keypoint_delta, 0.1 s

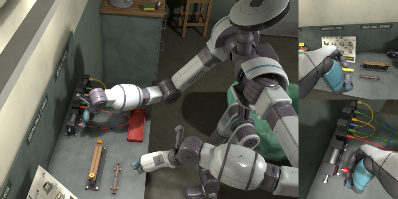R -292 1404 1259, -40 82 -42, 12 50 86, 0, tips 24 42 133, 29 70 135, 9 57 76. L 52 1128 810, -16 90 40, 93 0 36, 11, tips 24 -36 133, 26 -80 135, 9 -55 93. Base. Camera 1464, 4 68 73, 100 -5 0

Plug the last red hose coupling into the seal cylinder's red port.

R500500500500498496501502504t503513494i501488494m500500501 L500500500504500502496500498t500501500i500500500m500500500 B500500500
